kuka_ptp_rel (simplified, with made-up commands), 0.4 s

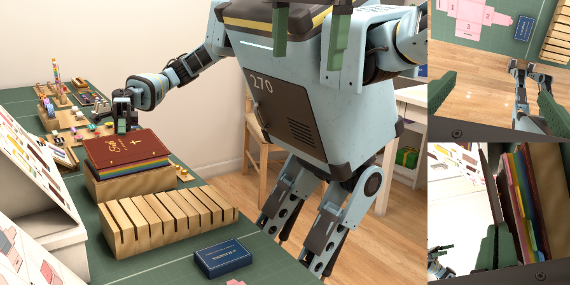R joints 36 61 -30 109 -40 39 0, 460 -202 117, 33 93 -15, 0 -16 -99, 3. L joints 20 118 38 117 -49 102 -138, 329 353 402, 0 0 -100, 0 -100 0, 110. Torso joints 424. Base. Camera 738 810 506, -45 -81 -38, -87 49 0

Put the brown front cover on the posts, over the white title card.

R: PTP_REL {A1 0.34, A2 0.36, A3 -0.33, A4 0.27, A5 -0.46, A6 -0.26, A7 0.61}
R: GRIP(17.6)
